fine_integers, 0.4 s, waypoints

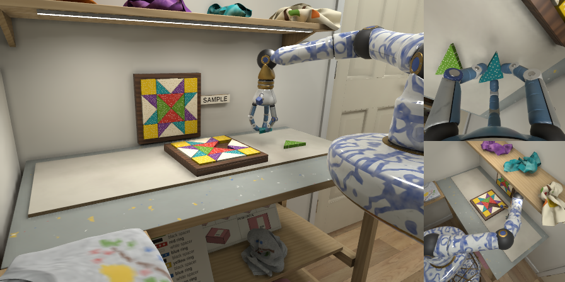R 610 1 72, 0 0 -100, 99 16 0, 29, tips 0 -24 146, 19 11 146, -19 11 146. Base. Camera -238 679 339, 84 -45 -29, -47 -88 2
61025,84,7179,20282,23947,-55,2909,0,-2355,14639,1908,1076,14621,-1932,1090,14622,0,0,0

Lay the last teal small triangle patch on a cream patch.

60395,11044,7157,15179,27432,73,1399,0,-2185,14551,1535,915,14512,-1552,929,14513,0,4,-1
